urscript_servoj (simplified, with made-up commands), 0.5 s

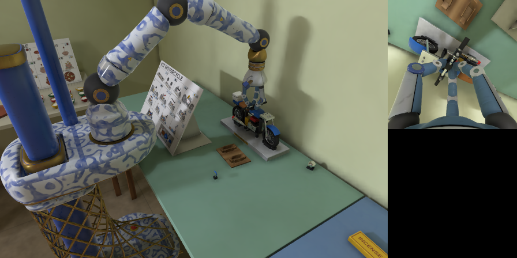R joints 15 42 3 77 -3 61 -100, 599 -130 185, 0 -1 -100, 2 100 -1, 7, tips 0 -22 146, 5 4 146, -6 4 146. Torso joints 573. Base. Camera -49 -832 674, 40 74 -54, 87 -49 -3
servoj([0.2646, 0.7301, 0.0550, 1.3410, -0.0567, 1.0658, -1.7461])
rq_move(242)
set_thumb([0.000, -0.022, 0.146])
set_index([0.005, 0.004, 0.146])
set_middle([-0.006, 0.004, 0.146])
set_torso([0.573])
set_base([0.000, 0.000, 0.0000])

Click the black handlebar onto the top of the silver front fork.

servoj([0.2938, 0.8711, 0.0527, 1.1073, -0.0589, 1.1527, -1.7790])
rq_move(241)
set_thumb([0.000, -0.006, 0.139])
set_index([-0.013, -0.008, 0.132])
set_middle([0.013, -0.007, 0.132])
set_base([0.000, 0.000, 0.0002])
